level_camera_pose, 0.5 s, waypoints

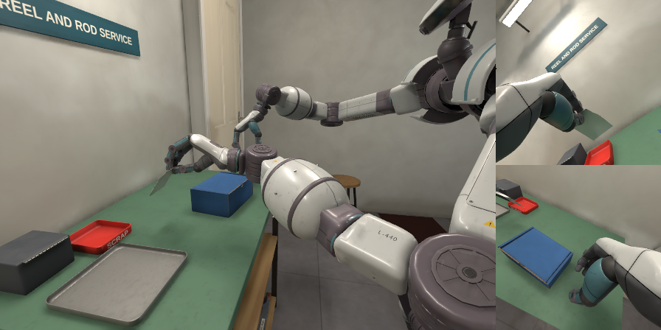R 3 223 1034, 15 95 -27, -96 20 17, 46, tips 21 25 153, 30 91 155, 6 91 155. L -210 192 692, -85 53 9, 51 84 -18, 0, tips 22 -49 153, 29 -65 154, 6 -64 154. Base. Camera 1211, 0 27 96, 100 1 0
R501556509515595473404520517046t500500500i500500500m500500500 L447548423415553509551584482000t500500500i500500500m500500500 B500500500

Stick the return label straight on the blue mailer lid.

Rm500501500 L477549456414549513546587481000t502485495i500509497m501506497
